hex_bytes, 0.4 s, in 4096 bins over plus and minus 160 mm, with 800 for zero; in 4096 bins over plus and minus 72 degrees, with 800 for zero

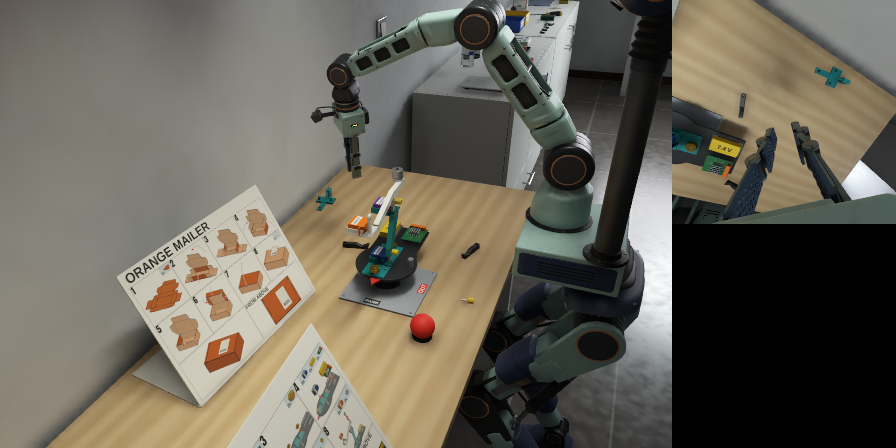R 19 669 1455, 6 99 13, -29 -11 95, 29. Base. Camera 865, -2 50 86, 100 4 0

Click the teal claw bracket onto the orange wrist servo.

8CFC42B317C27B6555CB1800800800
